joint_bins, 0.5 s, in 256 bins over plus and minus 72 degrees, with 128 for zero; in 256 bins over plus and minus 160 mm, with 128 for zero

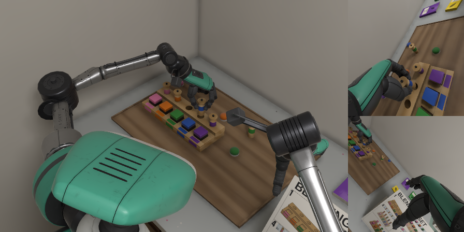R joints 145 49 -73 108 -73 96 -138, 418 -112 360, 0 -1 -100, 91 42 0, 96, tips 15 -12 123, 21 106 124, 4 106 125, -13 107 122, -28 104 102. L joints 132 77 -110 94 106 -60 -16, 577 373 96, -1 0 -100, -87 50 1, 14, tips 15 -32 124, 24 -61 125, 7 -62 125, -10 -43 56, -22 -42 51. Torso joints 141. Base. Camera -60 -443 1009, 40 61 -68, 83 -56 -2

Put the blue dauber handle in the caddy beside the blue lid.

128 128 128 128 128 128 128 255 128 128 128 128 128 128 128 128 128 128 128 128 128 128 128 122 131 127 131 127 136 126 0 128 128 128 128 128 128 127 127 129 128 128 128 128 128 128 128 128 128 128
